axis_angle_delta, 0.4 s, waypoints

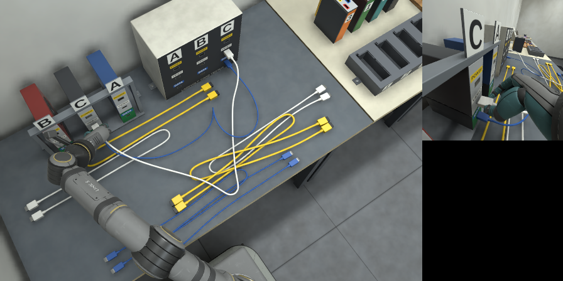R 653 80 104, 61 -2 -79, -4 -100 0, 5, tips 10 28 103, 13 54 105, 6 38 53. Base. Camera 93 60 1127, 32 -21 -92, -55 -83 0

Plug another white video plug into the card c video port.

position: 0.6 0.0 -0.7; rotation: 0.09 -0.45 0.89 0.5; gripper: 0.0; thumb: 0.7 3.1 -1.6; index: 0.7 -3.4 -1.8
base: 0.0 0.0 0.0
